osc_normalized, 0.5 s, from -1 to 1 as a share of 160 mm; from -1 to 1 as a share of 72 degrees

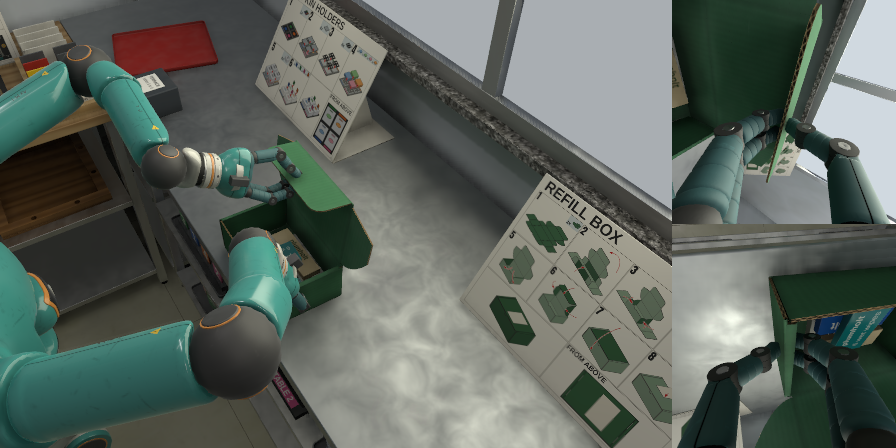R 556 -109 71, 38 19 -91, -1 98 20, 4, tips 0 -11 144, 12 10 146, -12 11 146. L 625 7 237, 90 -16 -40, 42 16 89, 0, tips 0 9 144, 12 -5 144, -12 -9 145. Base. Camera 262 -719 948, 37 59 -72, 85 -53 0

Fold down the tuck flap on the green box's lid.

[0.000, 0.000, 0.000, 0.000, 0.000, 0.000, 1.00, 0.000, 0.000, 0.000, 0.000, 0.000, 0.000, 0.000, 0.000, 0.000, 0.058, -0.001, -0.238, -0.014, -0.209, 0.012, 1.00, 0.000, 0.008, 0.011, 0.000, 0.000, 0.000, 0.000, 0.018, -0.015, 0.000, 0.000, 0.000]
